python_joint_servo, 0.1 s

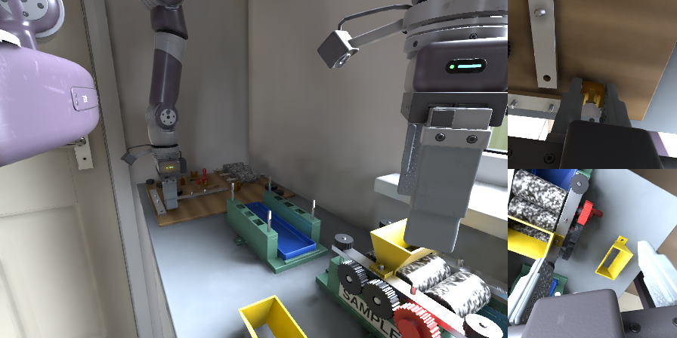R joints 19 27 20 108 1 25 35, 401 -303 212, 0 0 -100, -81 -58 0, 94. L joints 13 33 64 96 0 -12 -15, 272 236 30, 0 0 -100, -3 -100 0, 23. Torso joints 881. Base. Camera 177 -414 304, 45 85 -28, 88 -47 0
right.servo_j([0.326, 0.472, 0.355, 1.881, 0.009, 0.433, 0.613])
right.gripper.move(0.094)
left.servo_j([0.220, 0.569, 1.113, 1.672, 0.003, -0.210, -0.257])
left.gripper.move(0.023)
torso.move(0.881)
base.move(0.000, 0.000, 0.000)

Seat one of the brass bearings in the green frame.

left.servo_j([0.215, 0.568, 1.113, 1.673, 0.003, -0.210, -0.253])
left.gripper.move(0.000)
